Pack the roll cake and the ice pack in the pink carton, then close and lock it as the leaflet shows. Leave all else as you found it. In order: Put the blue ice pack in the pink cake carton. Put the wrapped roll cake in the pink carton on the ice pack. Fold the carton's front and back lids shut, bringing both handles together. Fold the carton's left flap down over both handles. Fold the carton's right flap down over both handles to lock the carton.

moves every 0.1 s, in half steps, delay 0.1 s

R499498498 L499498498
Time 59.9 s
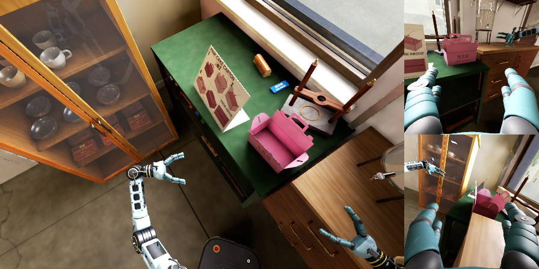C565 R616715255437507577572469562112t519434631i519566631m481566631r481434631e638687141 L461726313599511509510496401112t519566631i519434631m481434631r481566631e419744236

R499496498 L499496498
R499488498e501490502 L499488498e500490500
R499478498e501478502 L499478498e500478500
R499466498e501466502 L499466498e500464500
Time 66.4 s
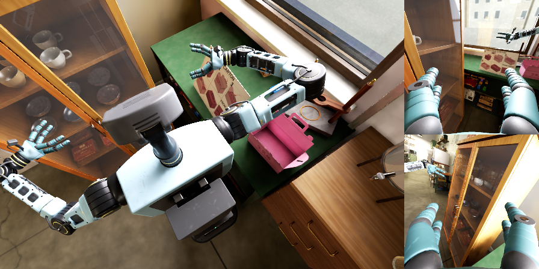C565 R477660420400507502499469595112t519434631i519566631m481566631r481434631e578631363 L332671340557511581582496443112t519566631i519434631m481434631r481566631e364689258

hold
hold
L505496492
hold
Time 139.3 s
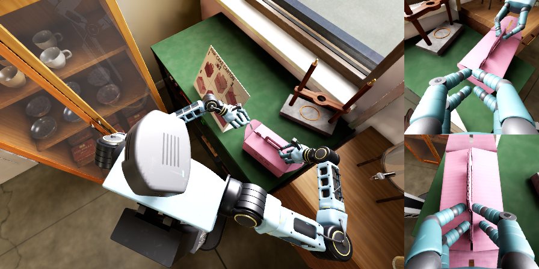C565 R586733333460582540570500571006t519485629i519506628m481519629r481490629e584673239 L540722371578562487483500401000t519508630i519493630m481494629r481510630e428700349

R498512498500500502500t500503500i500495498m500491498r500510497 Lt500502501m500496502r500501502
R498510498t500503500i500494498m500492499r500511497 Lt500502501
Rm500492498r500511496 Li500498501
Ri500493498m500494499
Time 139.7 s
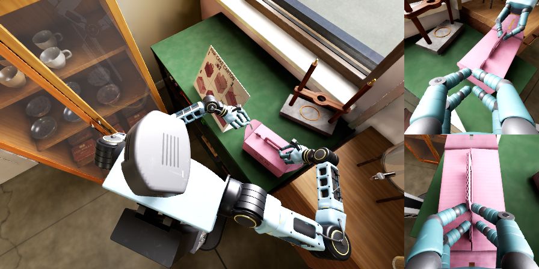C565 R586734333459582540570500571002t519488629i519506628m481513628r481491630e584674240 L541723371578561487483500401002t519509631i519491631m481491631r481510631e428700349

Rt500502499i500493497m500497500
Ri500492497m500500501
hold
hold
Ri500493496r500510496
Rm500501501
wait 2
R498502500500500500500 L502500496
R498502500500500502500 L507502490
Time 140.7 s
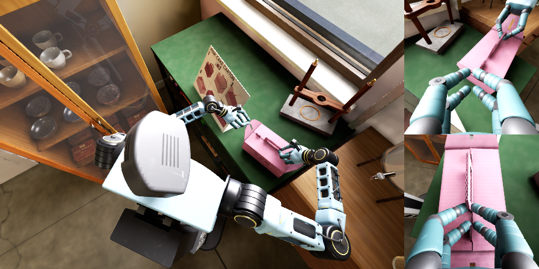C565 R586734333459582540571500571001t519488629i519505628m481510628r481492630e584674240 L541723371578561487483500401002t519509631i519491631m481491631r481510631e428700349

R500502500498500504500 L515502483
R500502500496500506500 L523500475e523504489
R500502500494500506500 L530496468e529504486
R500502500494500508500m500502501 L536492460
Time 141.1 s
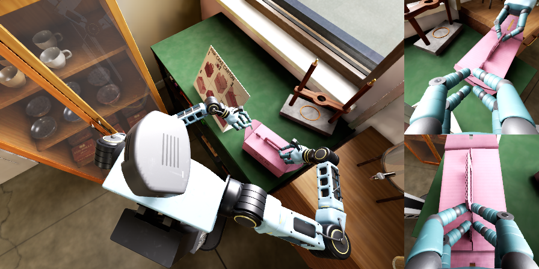C565 R586734333458582539571503571001t519488629i519505628m481510627r481492630e584674241 L544723368578561487483500401002t519509631i519491631m481491631r481510631e431700347

R500502500494500508500i500492496r500511495 L538494458
R500502500494500508500 L538498458
L536506460
L534512464
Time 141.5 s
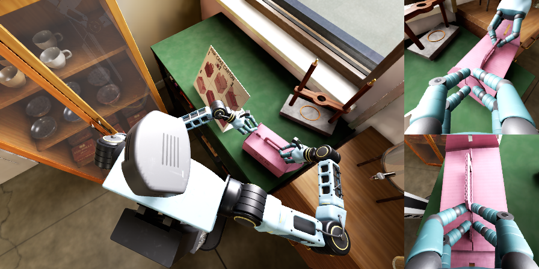C565 R586734333454582536571509570001t519488629i519505628m481510627r481492630e585675243 L550722362578562487483500401002t519509631i519491631m481491631r481509631e435700346

L528520469
L523526475
L515528481
Rm500502502 L511528487r500502500
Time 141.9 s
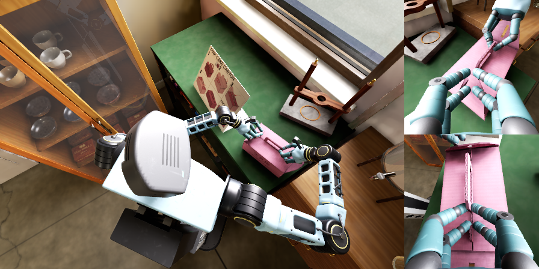C565 R586734333454582535571510570001t519488629i519505628m481510627r481492630e585675243 L556726356578562487483500401002t519509631i519491631m481491631r481508631e440700343

L507526490r500503501
L504522492
L502518496
L500514498r500503501
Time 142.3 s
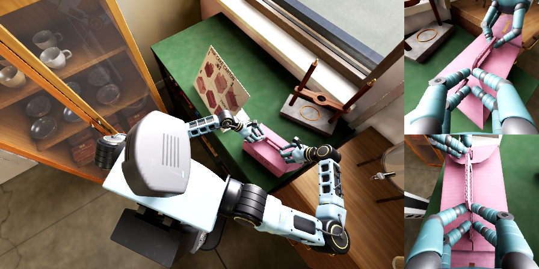C565 R586734333454582535571510570001t519488629i519505628m481510627r481492630e585675243 L558731354578561487483500401002t519509631i519491631m481491631r481509631e441701341

L500512498
Rm500503502 L500508498
hold
Lr500504502
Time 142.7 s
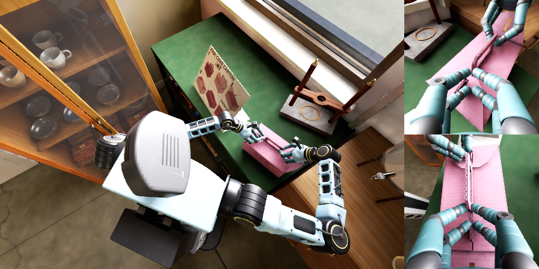C565 R586734333454582535571510570001t519488629i519505628m481510627r481492630e585675244 L558732354578561487483500401002t519509631i519491631m481491631r481508630e441701341

Lm500499500
hold
Lr500505502
Ri500493497m500502502r500508497
Rt500501500i500498499m500501501r500503499
R498500498502498500500t500499500i500501500m500501500r500499500 Lm500499501
R498496496504498498500t500497500i500503500m500504500r500497500 Lr500506502
R500488494504500494500t500495500i500505500m500506501r500495500 Lr500506503
R505474488506500492500t500494501i500514501m500511502r500488500
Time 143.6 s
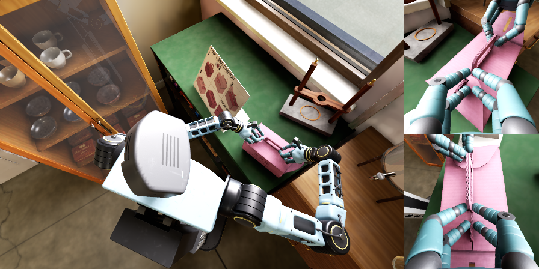C565 R586734333455582536570508571007t519485629i519509629m481513628r481489630e585674242 L558732354578562487483500401002t519509631i519491631m481491631r481509630e441701341

R509462482508502492500t500495502m500508503 Lr500506503
R515450475510506495500t500496502i500509502r500492501
R522444469510512497500t500502501i500498501m500499502r500503501
R526444461512522501500i500497501r500503501
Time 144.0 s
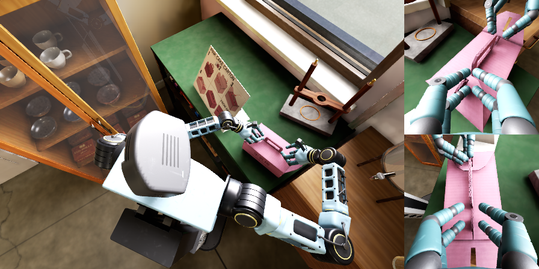C565 R589726329460581542573501568023t519480631i519520631m481520631r481480631e583672235 L558732354578562487483500401002t519509631i519491631m481491631r481509631e441701341

R531446454514530505500t500504500i500496500m500496500r500505500 Lr500507502
R535454448516536507500t500504500i500495500m500495500r500505500 Lr500507503
R537462442518538509500t500504500i500495500m500495500r500505500
R535472442518540509500t500504500i500495500m500496500r500505500 Lr500508503
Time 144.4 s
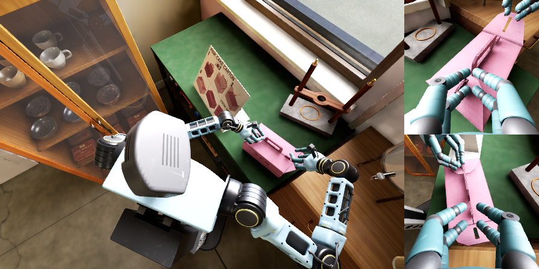C565 R596717321467575557585498552012t519486631i519514631m481515631r481486631e572679225 L558732354578562487483500401002t519509631i519491631m481491631r481509631e441701341

R533480442518540509500t500504500i500496500m500496500r500505500
R529494447518540509500t500501500i500498500m500498500r500502500 Lm500498500
R524508455516536509500t500504499i500493498m500493498r500507498e438526469
R516524469514530509500t500501500i500498499m500498499r500503499
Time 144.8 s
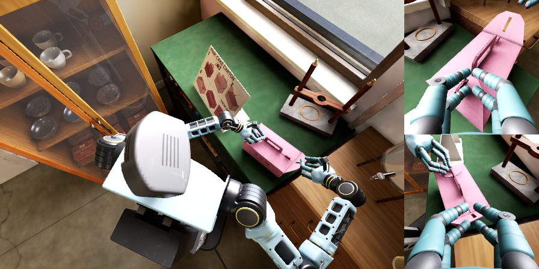C565 R602715311479566572595498530004t519489631i519509631m481511631r481491631e560685218 L558732354578562487483500401002t519509631i519491631m481490631r481509631e441701341

R505536482512524507500t500504499i500494498m500494498r500507497 Lm500500501r500509503
R492538500508516504500t500501500i500499500m500499500r500501500 Lm500501500
R479534515506510502500t500503498i500495498m500495498r500505498
R468520528502504500500t500499501i500503502m500502502r500497502 Lr500509503
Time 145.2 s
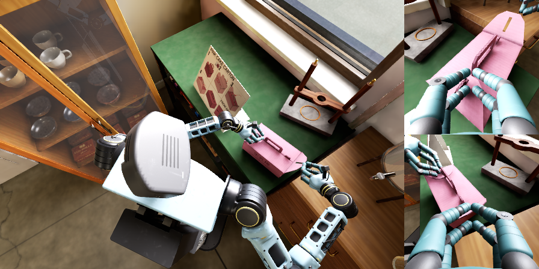C565 R602721310485562577598500519000t519492630i519506630m481508630r481494630e554688216 L558732354578562487483500401002t519509631i519491631m481490631r481509631e441701341

R462508534
R458498538r500497501
R456496540r500497500
R456502540i500501500 Lm500501500r500509503
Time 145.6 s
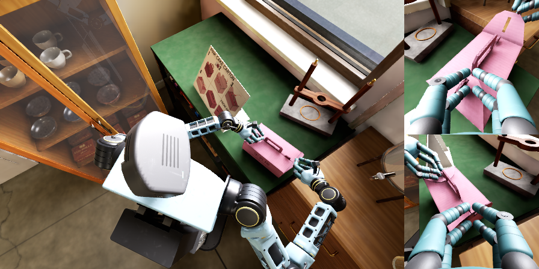C565 R595722317486562578598500518002t519490631i519509631m481510632r481492631e552690217 L558732354578562487483500401002t519509631i519491631m481490631r481509631e441701341

R458508538
R464518532r500497501
R471524526
R477528521 Lm500501499r500510503
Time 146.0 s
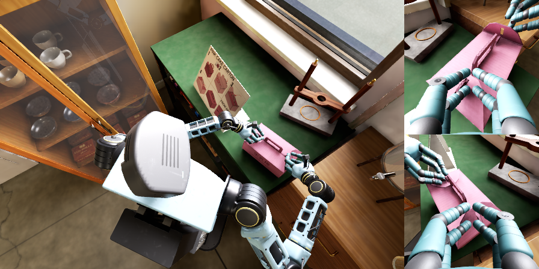C565 R589724323486562578598500518003t519490631i519509631m481510632r481492630e552691218 L558732354578562487483500401002t519509631i519491631m481490631r481509631e441701341

R481530515
R487528509r500497502e502502504
R492524506 Lm500499500
R494520504r500497502
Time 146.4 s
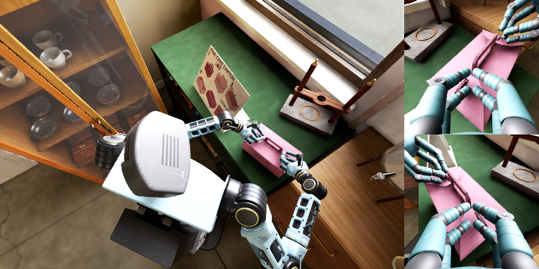C565 R586730326486562578598500518003t519490631i519509631m481510632r481490631e552692219 L558732354578562487483500401002t519509631i519491631m481491630r481509631e441701341

R496514502
R496512500r500497501
R498508500
hold
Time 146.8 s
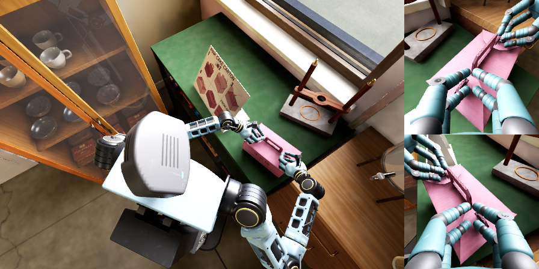C565 R586732326486561578598500518003t519490631i519509631m481510632r481491631e552693219 L558732354578562487483500401002t519509631i519491631m481491631r481509631e442701341

Rm500499499
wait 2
R498498500 L498498498
R498488500 L498490498
R498472496r500496501 L494472498e498502500
R499452490r500499500 L488454495
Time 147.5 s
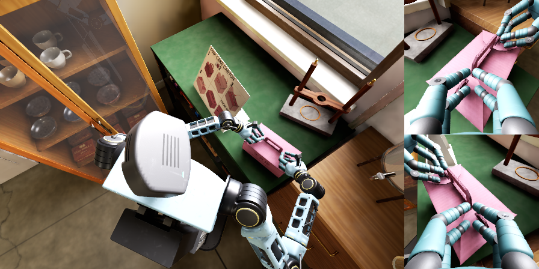C565 R586731326486562577598500518003t519490631i519509631m481509631r481488632e552692219 L558731354578562487483500401002t519509631i519491631m481491631r481517633e441701341

R497434478r500501500 L470440492r500495498
R500424464r500502499 L455432488r500492497
R503420448 L435428484
R505422438t500494500i500506500m500506501r500496500 L421430482t500507500i500493500m500494500r500502499
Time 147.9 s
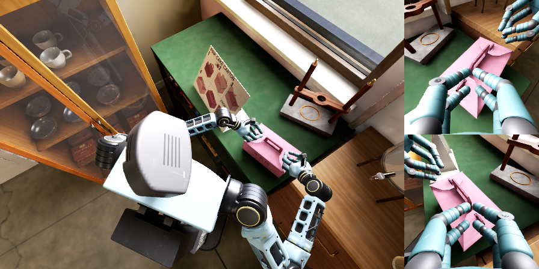C565 R587718320486562578598500518003t519490631i519509631m481509631r481490631e550689215 L552719352578561487483500401002t519509631i519491631m481490631r481512631e435702343

R503436438t500482500i500518500m500518501r500483500e467494480 L415438479t500519500i500481500m500482500r500516499e440514507
R503452448t500472500i500529500m500529500r500472500e468510494 L421448480t500529500i500471500m500471500r500528500
R502470466t500474500i500528500m500528500r500473500e478514503 L439462485t500526500i500473500m500473500r500527500
R501484482m500519499 L456476490
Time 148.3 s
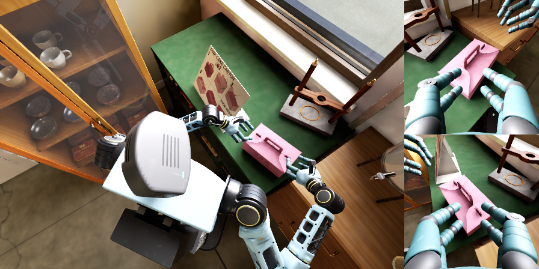C565 R587709311486562578598500517053t519464632i519534632m481534632r481466632e545689212 L538709349578561487484501401055t519537631i519466632m481466631r481534632e425704344

Ri500509499 L476488495m500491500
R498498496
hold
hold
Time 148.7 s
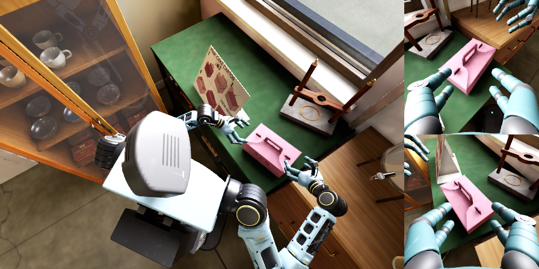C565 R588708310486561578598500518069t519458631i519542631m481543631r481458632e544689213 L535708349578562487483500401069t519543631i519458631m481458631r481543631e423704345

hold
hold
hold
hold
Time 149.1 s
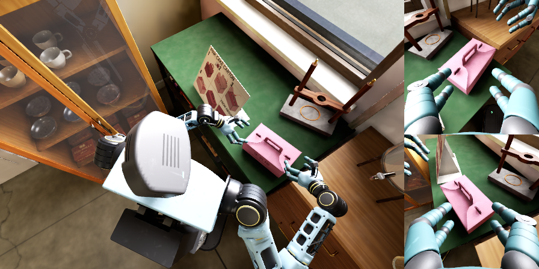C565 R588708310486561578598500518069t519458631i519543631m481543631r481458632e544689212 L535708349578562487483500401070t519543631i519457631m481458631r481543631e423704345

hold
hold
hold
hold
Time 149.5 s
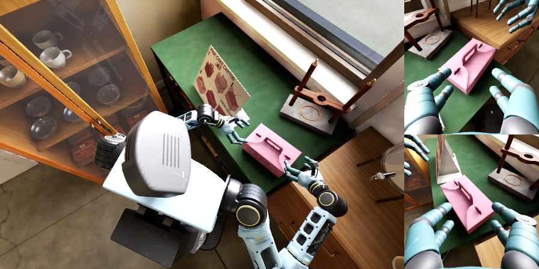C565 R588708310486561578598500518069t519458631i519543631m481543631r481458632e544689212 L535708349578562487483500401070t519543631i519457631m481458631r481543631e423704345

done
